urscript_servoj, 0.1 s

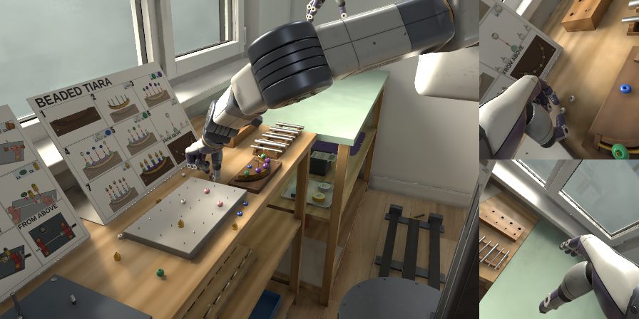R joints 118 78 -92 134 -99 84 -123, 431 -281 356, 0 0 -100, 100 0 0, 96, tips 15 -12 123, 21 106 124, 4 106 125, -13 107 122, -28 104 102. L joints 76 53 -111 93 56 -25 32, 573 242 6, 0 1 -100, -87 50 0, 9, tips 17 -30 106, 18 -64 108, 6 -43 74, -10 -41 66, -22 -39 59. Torso joints 706. Base. Camera 113 969 475, 41 -80 -44, -89 -45 -1
servoj([2.0510, 1.3526, -1.6015, 2.3427, -1.7309, 1.4583, -2.1425]) # right
rq_move(0) # right
set_thumb([0.015, -0.012, 0.123]) # right
set_index([0.021, 0.106, 0.124]) # right
set_middle([0.004, 0.106, 0.125]) # right
set_ring([-0.013, 0.107, 0.122]) # right
set_little([-0.028, 0.104, 0.102]) # right
servoj([1.3329, 0.9225, -1.9298, 1.6286, 0.9757, -0.4445, 0.5642]) # left
rq_move(231) # left
set_thumb([0.017, -0.030, 0.106]) # left
set_index([0.018, -0.064, 0.108]) # left
set_middle([0.006, -0.043, 0.074]) # left
set_ring([-0.010, -0.041, 0.066]) # left
set_little([-0.022, -0.039, 0.059]) # left
set_torso([0.706])
set_base([0.000, 0.000, 0.0000])

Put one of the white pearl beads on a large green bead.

servoj([2.0496, 1.3545, -1.6025, 2.3451, -1.7331, 1.4567, -2.1416]) # right
servoj([1.3185, 0.9095, -1.9420, 1.6097, 0.9461, -0.4227, 0.5911]) # left
set_thumb([0.017, -0.029, 0.106]) # left
set_index([0.018, -0.063, 0.108]) # left
set_middle([0.006, -0.043, 0.075]) # left
set_little([-0.021, -0.039, 0.059]) # left
set_torso([0.707])
set_base([0.000, 0.000, 0.0002])
